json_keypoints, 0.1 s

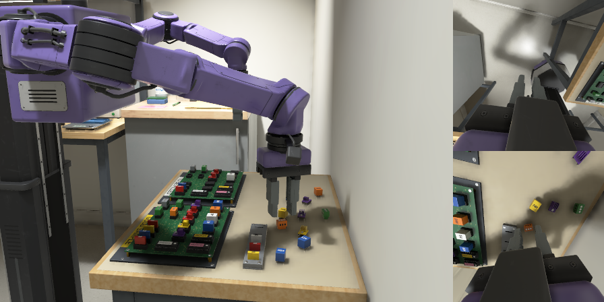R 558 -214 44, 0 0 -100, 93 37 0, 29. L 402 365 127, 1 0 -100, 0 -100 0, 19. Base. Camera 560 -996 357, -14 96 -24, 99 14 -1
{"right": {"points": [558.0, -214.0, 163.5, 535.1, -222.9, 43.6, 580.1, -204.6, 43.5]}, "left": {"points": [401.7, 364.3, 247.5, 402.2, 345.3, 127.4, 402.4, 383.9, 127.5]}, "base": [0.0, 0.0, 0.000]}

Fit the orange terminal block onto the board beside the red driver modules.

{"right": {"points": [558.2, -212.9, 150.4, 535.4, -221.9, 30.5, 580.4, -203.6, 30.4]}, "left": {"points": [401.8, 364.3, 247.4, 402.3, 345.4, 127.4, 402.4, 383.9, 127.5]}, "base": [0.1, 0.0, 0.000]}
